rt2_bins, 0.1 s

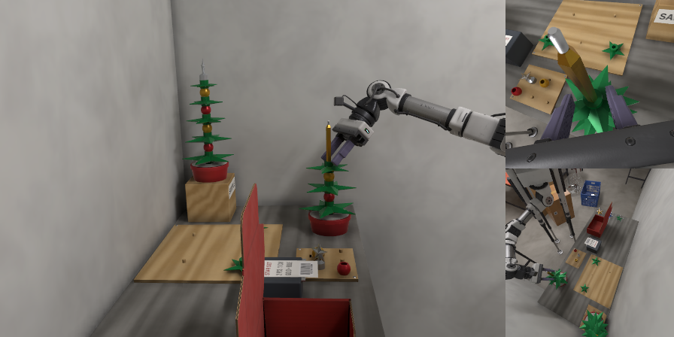R 822 -122 197, 22 67 -71, 95 -32 -1, 44. Base. Camera -64 919 512, 74 -63 -24, -66 -75 -4

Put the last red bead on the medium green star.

0 114 126 132 128 128 131 154 128 128 128
